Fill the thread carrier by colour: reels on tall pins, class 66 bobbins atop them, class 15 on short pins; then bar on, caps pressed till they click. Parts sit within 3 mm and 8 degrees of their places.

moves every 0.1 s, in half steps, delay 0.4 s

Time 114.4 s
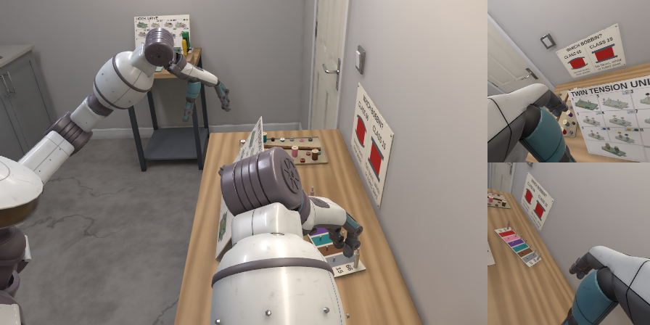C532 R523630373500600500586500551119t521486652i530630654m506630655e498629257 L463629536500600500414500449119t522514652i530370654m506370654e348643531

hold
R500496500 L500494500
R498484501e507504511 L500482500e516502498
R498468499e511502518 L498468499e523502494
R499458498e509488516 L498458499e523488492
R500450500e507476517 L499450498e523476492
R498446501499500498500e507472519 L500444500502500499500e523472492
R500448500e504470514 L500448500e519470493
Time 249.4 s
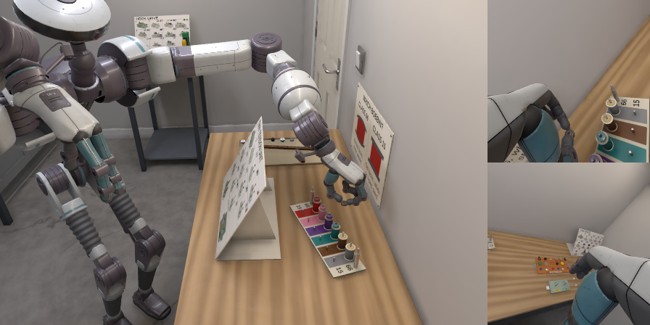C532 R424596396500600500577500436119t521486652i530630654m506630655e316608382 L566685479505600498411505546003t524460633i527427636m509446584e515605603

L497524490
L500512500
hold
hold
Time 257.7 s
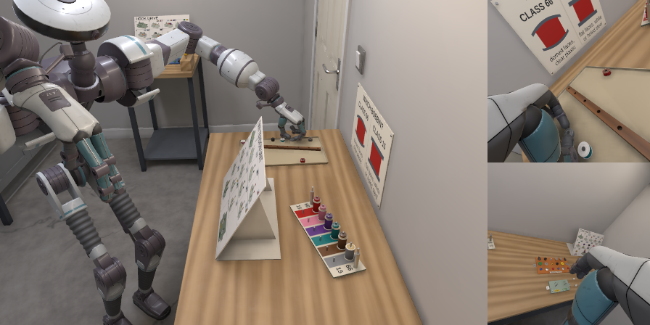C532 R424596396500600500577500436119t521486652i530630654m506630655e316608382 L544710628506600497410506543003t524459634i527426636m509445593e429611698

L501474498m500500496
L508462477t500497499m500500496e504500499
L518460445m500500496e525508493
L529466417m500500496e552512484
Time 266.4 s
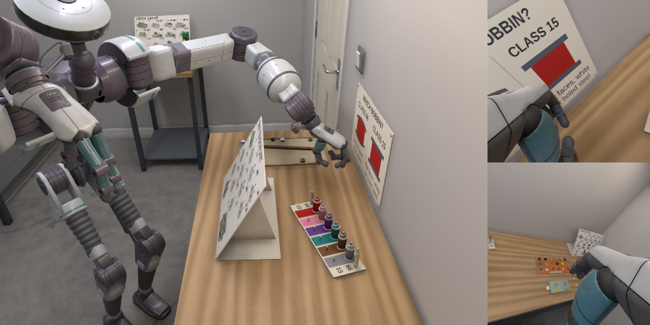C532 R424596396501600500577500436119t521486652i530630654m506630655e315608382 L570694549506600498405506530008t524462633i526422636m509446593e490609658

L494504605500496500500e431508552
L492504606501496502500e431512550
L492506606501496502500e432510546
L492508606500494500500e434506541
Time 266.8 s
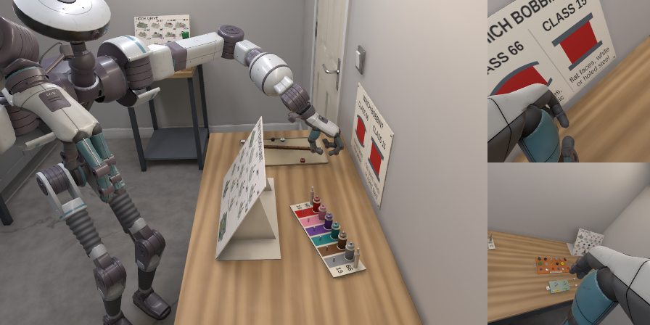C532 R424596396501600500577500436119t521486652i530630654m506630655e315608382 L569695575506600498404506526008t524462633i526422636m509446593e473611676

L489510605e437506536
L489512603500496500500e439504533
L490516600500496500500e443502528
L490524584
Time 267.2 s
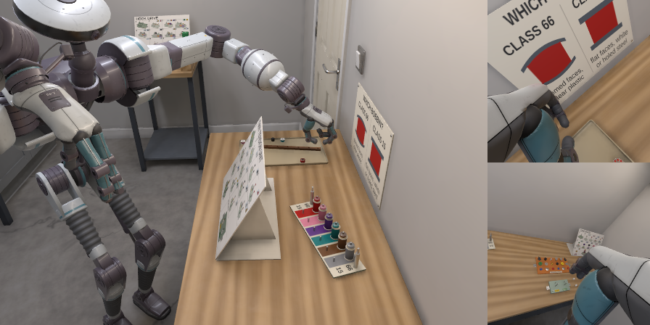C532 R424596396501600500577500436119t521486652i530630654m506630655e315608382 L567696599505600498403506523008t524462633i526422636m509446593e457613686

L491532565500498500500
L495534536
L500530515
L501526502
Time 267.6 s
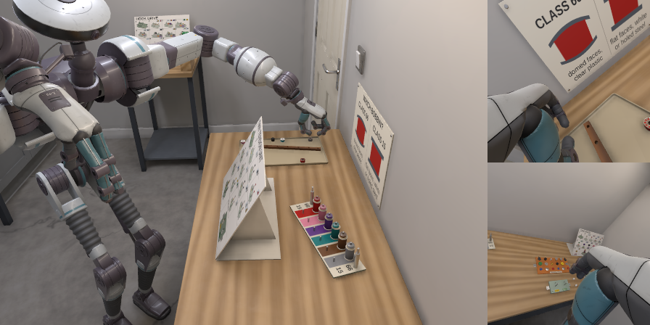C532 R424596396501600500577500436119t521486652i530630654m506630655e315608382 L565699618506600498402506520008t524462633i526422636m509446593e447614691

L500520500
L499514498
L500510500
L500506500
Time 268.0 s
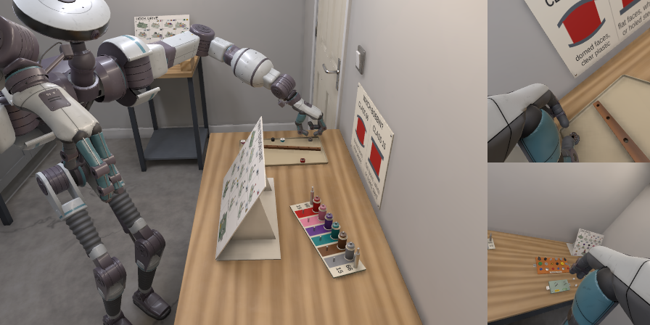C532 R424596396500600500577500436119t521486652i530630654m506630655e315608382 L564706628506600498402506519008t524462633i526422636m509446593e445613693

hold
hold
Lt500499500i500501500
Lt500496500i500505500
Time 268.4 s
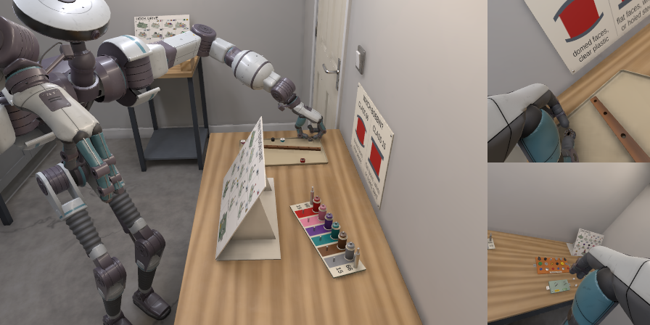C532 R424596396500600500577500436119t521486652i530630654m506630655e315608382 L564709627506600498402506519008t524462633i526422636m509446593e446613692

L501502502t500495500i501505500
Li501505500
Lt500500499i500501499
Lt500499499i500503498m500500497
L500502500m500501496
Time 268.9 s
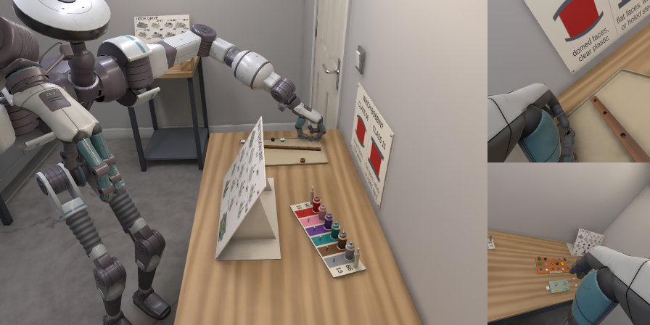C532 R424596396500600500577500436119t521486652i530630654m506630655e315608382 L564709627506600498402506519004t524460633i526425636m509446593e446613692

L500490500t501497499e495508504
L499474498m500500496
L499460480502506499500m500500496
L498456453502512499500m500500496
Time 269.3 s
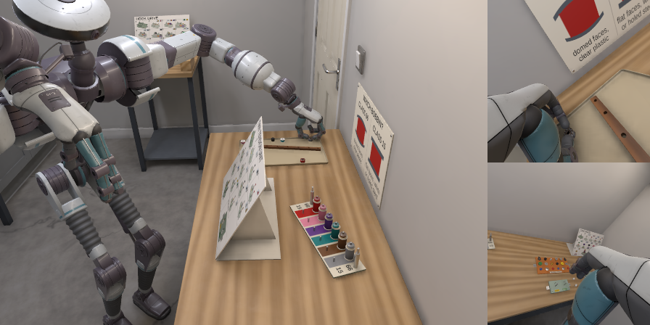C532 R424596396500600500577500436119t521486652i530630654m506630655e315608382 L564709628506600498402506519004t524460633i527426635m509446592e446613692

L499462430500518500500m500500497
L501474419500520500500i500502499m500499497e528498488
L497484414501522502500e536500482
L497488414501522502500e540498481
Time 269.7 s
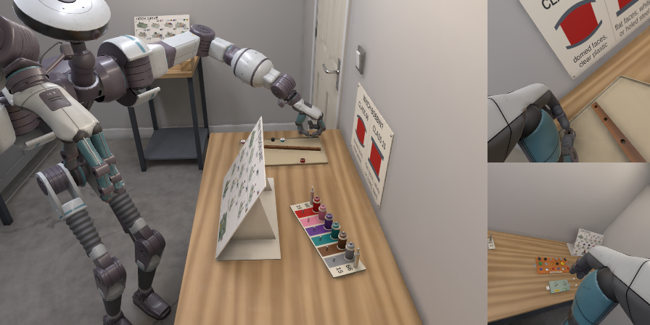C532 R424596396500600500577500436119t521486652i530630654m506630655e315608382 L564703625506600498403506522003t524460633i527426635m509446587e444613693

L497488412498522501500e544498478
L496490410498522501500e545498475
L498492409500522500500
L498494409500522500500
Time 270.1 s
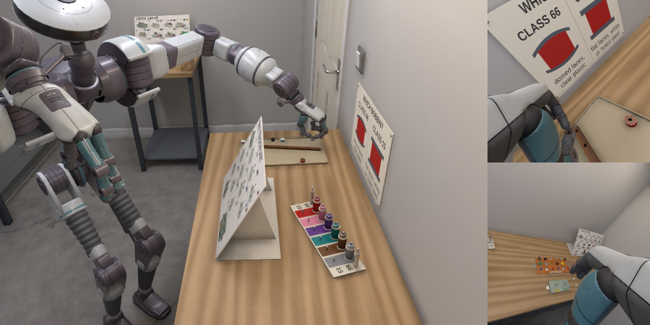C532 R424596396500600500577500436119t521486652i530630654m506630655e315608382 L563698604505600498408506539003t524460633i527426635m509445583e453612689

L497494412498522501500
L497492412498520501500
L496492410500520500500
L496494408500522500500
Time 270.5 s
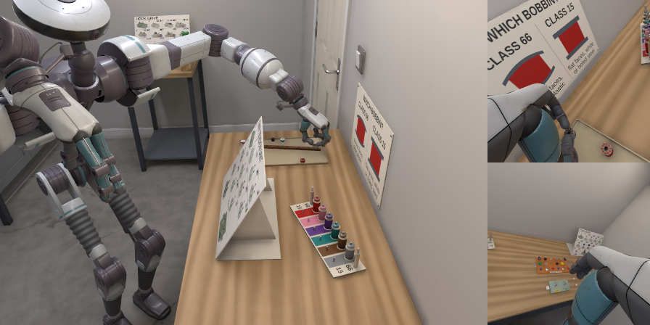C532 R424596396500600500577500436119t521486652i530630654m506630655e315608382 L562696584505600497416506554003t524460633i527426635m509445583e463611682

L496494410500522500500
L496494410498520501500
L496494410498520501500
L496492408500520500500
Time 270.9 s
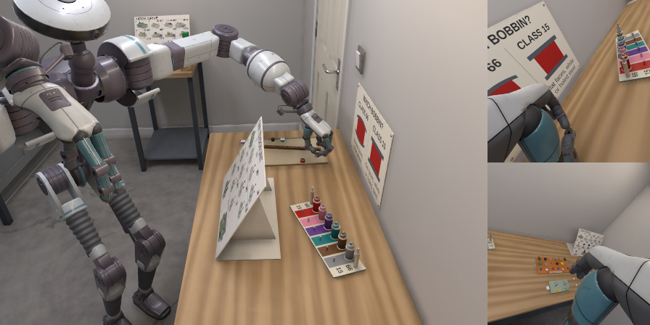C532 R424596396500600500577500436119t521486652i530630654m506630655e315608382 L561694565504600497426505567003t524460633i527426635m509445583e475610674

L496492408500520500500e553492444
L496494408499520498500
L497492407498520499500
L496496408498520501500
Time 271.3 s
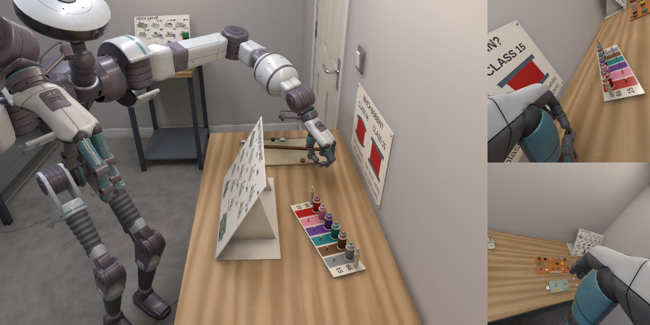C532 R424596396500600500577500436119t521486652i530630654m506630655e315608382 L560693547503600496435505576003t524460633i527426635m509445583e483610666

L496494408500520500500
L496494408500518500500
L496496408500518500500e540496427
L496496408500520500500e539494423
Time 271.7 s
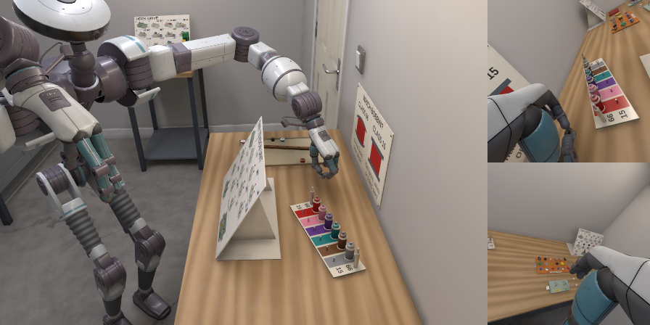C532 R424596396500600500577500436119t521486652i530630654m506630655e315608382 L559691524503600495450506586003t524460633i527426635m509445583e497609649

L495494406498520499500e535496424
L493498407498518499500e531502425
L495494406500518500500e530502419
L496500408500518500500e528506414
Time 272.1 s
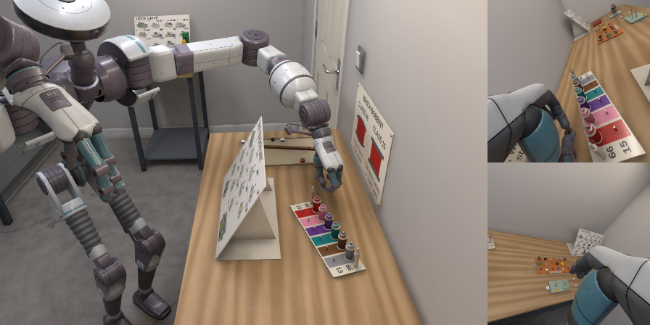C532 R424596396500600500577500436119t521486652i530630654m506630655e315607382 L558690504502600495463505593003t524460633i527426635m509445583e506608633

L495500406499518498500
L495502406499518498500
L495506406498518501500
L495510406498518501500e513518409
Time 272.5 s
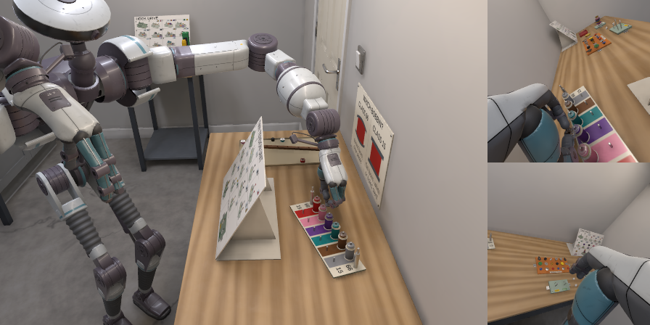C532 R424596396500600500577500436119t521486652i530630654m506630655e315608382 L557690483501600495476505597003t524460633i527426635m509445583e512609615

L496516408499516498500
L495524412499514498500
L496536433500512500500
L498544455499508498500
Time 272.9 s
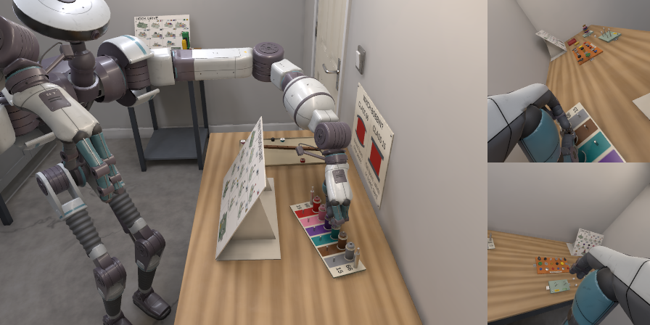C532 R424596396500600500577500436119t521486652i530630654m506630655e315608382 L555691462500600494490506599003t524460633i527426635m509445583e516613595

L499540475
L500530492e499512488
L500516500e499504498
Le500502500
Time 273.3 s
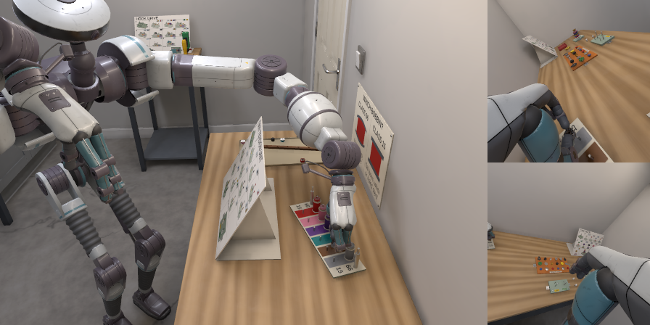C532 R424596395500600500577500436119t521486652i530630654m506630655e315608382 L554698447500600495500505600003t524460633i527426635m509445583e516620578

hold
hold
L500502500
L501502502
